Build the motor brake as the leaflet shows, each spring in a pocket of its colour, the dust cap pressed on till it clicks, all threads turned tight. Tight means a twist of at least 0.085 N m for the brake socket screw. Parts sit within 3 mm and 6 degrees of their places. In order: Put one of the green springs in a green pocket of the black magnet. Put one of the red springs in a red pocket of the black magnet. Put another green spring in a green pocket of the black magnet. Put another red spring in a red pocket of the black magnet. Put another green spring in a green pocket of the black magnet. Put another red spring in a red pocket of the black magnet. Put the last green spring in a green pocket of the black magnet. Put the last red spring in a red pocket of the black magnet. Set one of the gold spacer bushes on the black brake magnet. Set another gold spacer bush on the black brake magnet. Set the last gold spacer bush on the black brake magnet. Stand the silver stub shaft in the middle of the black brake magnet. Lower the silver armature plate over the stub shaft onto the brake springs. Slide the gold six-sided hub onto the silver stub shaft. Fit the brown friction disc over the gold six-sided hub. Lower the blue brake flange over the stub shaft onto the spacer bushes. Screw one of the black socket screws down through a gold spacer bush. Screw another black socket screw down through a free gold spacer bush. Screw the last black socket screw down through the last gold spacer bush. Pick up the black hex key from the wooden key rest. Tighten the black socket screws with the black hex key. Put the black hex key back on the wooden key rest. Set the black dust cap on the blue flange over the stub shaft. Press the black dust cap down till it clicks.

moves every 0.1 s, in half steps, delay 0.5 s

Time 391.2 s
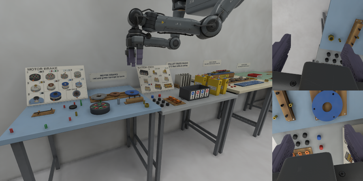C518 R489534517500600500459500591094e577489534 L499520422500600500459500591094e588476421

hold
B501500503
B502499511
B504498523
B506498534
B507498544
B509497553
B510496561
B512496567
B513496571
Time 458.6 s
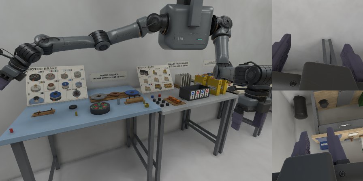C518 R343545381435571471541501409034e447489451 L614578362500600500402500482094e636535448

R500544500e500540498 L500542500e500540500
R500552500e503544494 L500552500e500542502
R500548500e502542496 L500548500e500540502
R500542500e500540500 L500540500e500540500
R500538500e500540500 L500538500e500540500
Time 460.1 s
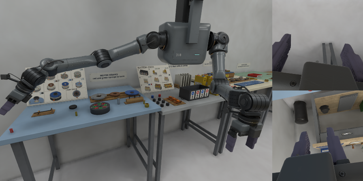C518 R344574381435571471541501409034e447517450 L614607362500600500402500482094e636562449

R500530500e498538504 L500530500e500540498
R500520500e498528504 L500520500e502532498
Re500514504
hold
hold
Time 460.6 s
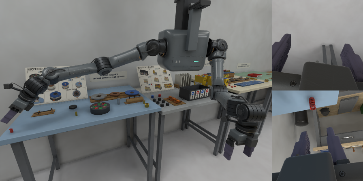C518 R344585381435571471541501409034e447529450 L614618362500600500402500482094e636573449

hold
L500502500
R500504500
R498520500
R498538502
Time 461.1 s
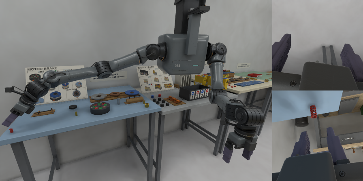C518 R343587381435571471541501409034e447532451 L614620362500600500402500482094e636577448

R500540502
R500530502
R498514500
R500504500
R500500500
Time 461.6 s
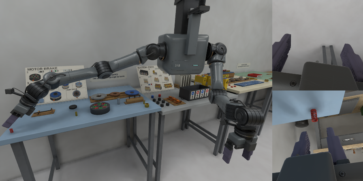C518 R343591381435571471541501409034e448533449 L613621362500600500402500482094e636577448

R500502502500500500473
R500500500
hold
hold
hold
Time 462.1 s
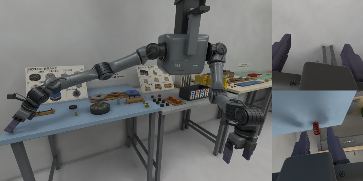C518 R343596382435571471541501409034e449534447 L614621362500600500402500482094e636577448

hold
hold
hold
R500500500500500500496
hold
hold
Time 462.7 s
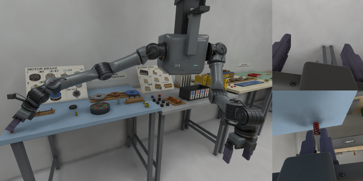C518 R343596382435571471541501409011e449534447 L614621362500600500402500482094e636577448

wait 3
R500498500 L500498500
R500490500e500488498 L500488500e500490500
R500476500e500474498 L500476500e500476500
R500464500e500464500 L500466498e500464500
R500456500e500460502 L500458500e500460500
R500448500e497456506 L500448500e500458498
R500454500e498458504 L500452500e500460500
R500460500e500462502 L500460500e500460500
R500462500e500462500 L500462502e500460500
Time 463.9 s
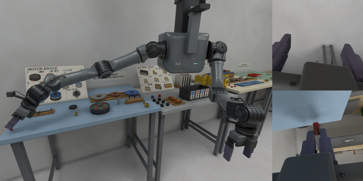C518 R343590382435571471541501409011e449529447 L614616362500600500402500482094e636572448

R500464500e500460498 L500462500e500460500
R500462500e500460500 L500462500e500460500
R500458500e500460502 L500460500e500460500
R500460500e500460500 L500460500e500460500
R500462500e500460500 L500462500e500460500
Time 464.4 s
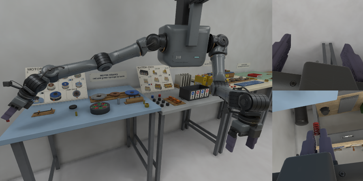C518 R343578382435571471541501409011e449518448 L614603362500600500402500482094e636561448

R500462500e500460500 L500462500e500460500
R500460500e500462500 L500462500e500460500
R500458500e500460500 L500460500e500460500
R500462500e500460500 L500460500e500460500
R500464500e500462498 L500462500e500460500
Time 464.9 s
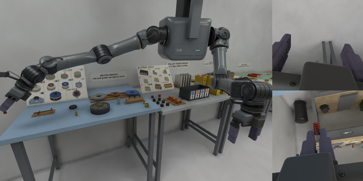C518 R343567382435571471541500409011e449507448 L614592362500600500402500482094e636550448

R500470500e502464496 L500470500e498460502
R500480500e503472494 L500482500e498470502
L500492500e500486502
hold
hold
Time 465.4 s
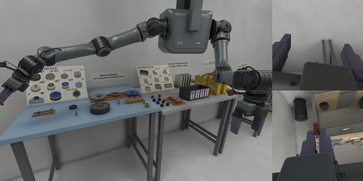C518 R343556382435571471541501409011e449496448 L614581362500600500402500482094e637538448

hold
hold
R515504508500502498500e500520534 L500500500
R532508518500504498500
R545514528500508498500
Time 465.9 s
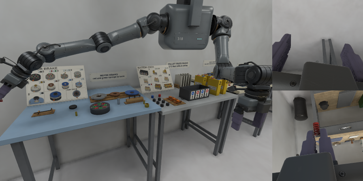C518 R343553382435571471541500409011e449492447 L614578362500600500402500482094e636535449

R560516535500512496500
R575520543500514496500
R583524550500516496500e530558584
R586524553500518496500
R587524551500518498500
R587524549500516498500
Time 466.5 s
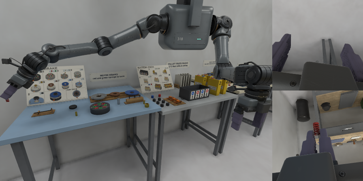C518 R351555386435572475537500407011e449500463 L614578362500600500402500482094e636535448

R589526549500518498500
R591526549502518498500
R589526549502516498500
R589526549500516498500
R589526549500518498500
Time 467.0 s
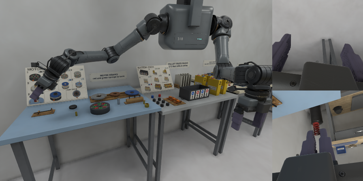C518 R374561400434573485521500402011e459514485 L614578362500600500402500482094e636535448

R591526547500518500500
R591528547500518500500
R589528549502518500500
R589526549502518500500
R589524549502516502500
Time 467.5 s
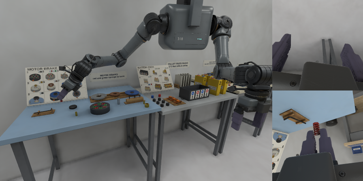C518 R399567415433574496505500400011e470521500 L614578362500600500402500482094e636535448

R589524551500516502500
R587524551500518502500
R577526544502516502500
R564528534502512502500e480478500
R542532523500508500500
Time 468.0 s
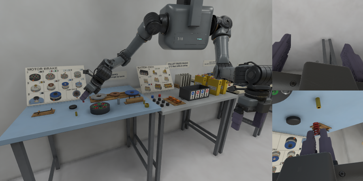C518 R423574429432573509488500401011e474517512 L614578362500600500402500482094e636535448

R521530513500504500500
R507518505
hold
hold
hold
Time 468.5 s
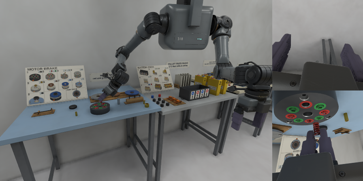C518 R444581441432571518474500403011e469510515 L614578362500600500402500482094e636534448

R500502498
R500508496
R498510496
R498510496
R500510498
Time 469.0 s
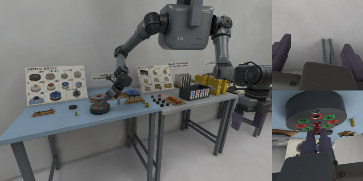C518 R446584442432571519473500404011e469510514 L614578362500600500402500482094e636534449

R500512500
R500512500
R500510500
R500510500
hold
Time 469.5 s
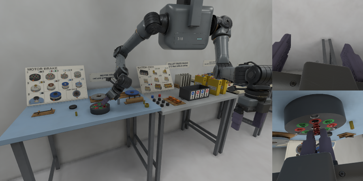C518 R445587442432571519473500404011e468510512 L614578362500600500402500482094e636534449

hold
hold
R500500500500500500510
R500500500500500500509
hold
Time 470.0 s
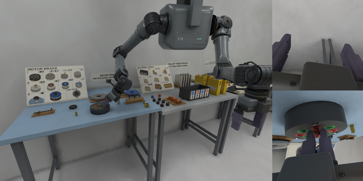C518 R445589442432571519473500404011e467510511 L614578362500600500402500482094e636534449

hold
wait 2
R498490498500500498500
R495474495498502496500
R477472489493504487516
R448484478487508476500e614580528
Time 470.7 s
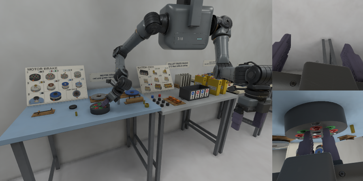C518 R445589442432571519473500404020e467510511 L614578362500600500402500482094e636534449

R433496474481510470500e651618484
R431504474482510468500e650624421
R433508474484510466500e612604370
R431508472484512464500e559574342
R429508471484512464500e507540338
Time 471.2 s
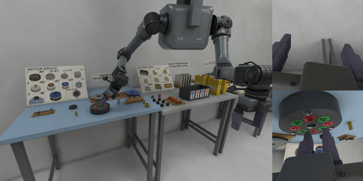C518 R439584439441579517470498405020e482521517 L613578362500600500402500482094e636535448

R427506469486514464500e462508348
R425504469486514462500
R437502472488512466500
R454500478493508477500
R477500491497506488500
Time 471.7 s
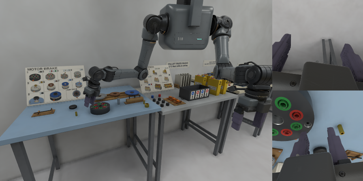C518 R421587432473596508458496409036e507545481 L614578362500600500402500482094e636535449

R492500497
R500500500500500500500
hold
R500500500
R498512500
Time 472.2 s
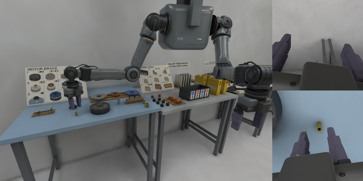C518 R406588426500600500449500414036e490539458 L613578362500600500402500482094e636535449

R500528498
R500534500
R500532500500500502500
R500526500
R500524500
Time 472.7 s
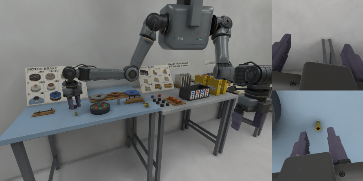C518 R406589426500600500449501414036e490539458 L614578362500600500402500482094e636535448

R500514500
R500504500
R500500500498500500471
hold
R500500500500500500500
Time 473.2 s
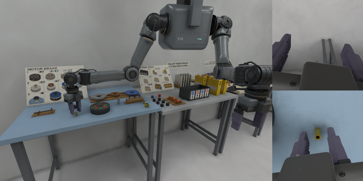C518 R406597425500600500449500414036e490539459 L614578362500600500402500482094e636535448

hold
hold
hold
hold
hold
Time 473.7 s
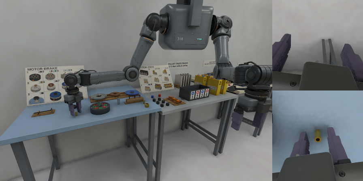C518 R406598425500600500449499414035e491539458 L614578362500600500402500482094e636535448

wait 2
R500478500
R502454500
R509436505
R523430511
R549454524
R574484537
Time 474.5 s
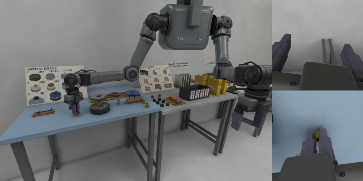C518 R406597425500600500449500414011e491540458 L614578362500600500402500482094e636535448

R580506542e575526529
R568514534
R544518523
R523522511
R510516503
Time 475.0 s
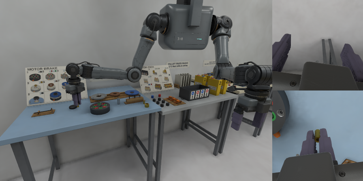C518 R414582429499600499449499414011e501544460 L613578362500600500402500482094e636535448

hold
hold
hold
R500504500
R500508500
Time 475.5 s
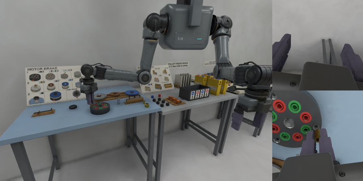C518 R427587436500600500449500414011e512547465 L614578362500600500402500482094e636535448

R500510500
R500510500
R500512500
R500512500
R500508500
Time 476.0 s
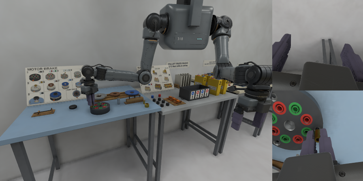C518 R428588436500600500449500414011e512547465 L614578362500600500402500482094e636535449

hold
hold
R500502500500500500510
R500502500500500500509
hold
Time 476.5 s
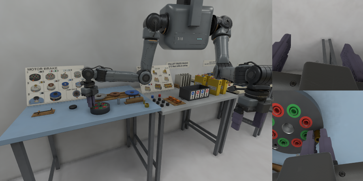C518 R427590436500600500449500414011e513547465 L614578362500600500402500482094e636535449

hold
R500494500
R500476500
R500458500
R498454500
R500462500
R500478500
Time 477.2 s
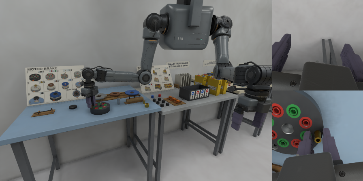C518 R427591436500600500449500414020e513547465 L614578362500600500402500482094e636535448

hold
hold
hold
B497502498
B490508493
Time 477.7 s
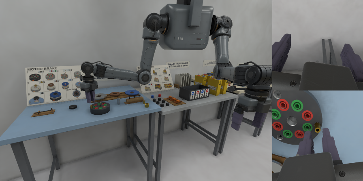C518 R428581436499600500449499414020e511546464 L614578362500600500402500482094e636535448

B481516486
B472524480
B464530474
B458535470
B454539467
B453540465
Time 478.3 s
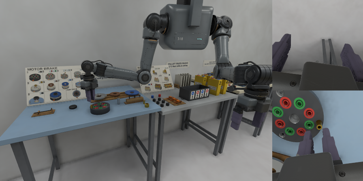C518 R428580441500600500448499415020e513546470 L613578364500600500401500484094e638534452

B453540465
B455539467
B459535470
B464530474
B471524479
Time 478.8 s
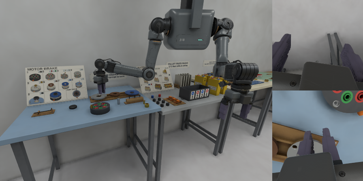C518 R439580484500600500439500421020e527546504 L614578387500600500400500495094e649534472

B480517485
B489509492
hold
hold
hold
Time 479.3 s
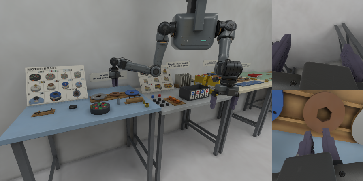C518 R455581527500600500430500429020e544546534 L618578410500600500400500507094e661535489

hold
hold
hold
hold
R514502484500504500516
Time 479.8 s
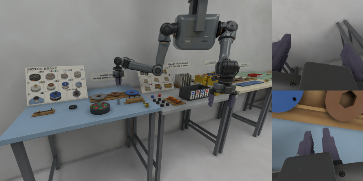C518 R458580534499600500428499430020e546546538 L618578413500600500400500509094e663535491

R530502465500508500500
R547504447502512500500
R556506436502516500500
R561506431500516500500
R561504429500516500500
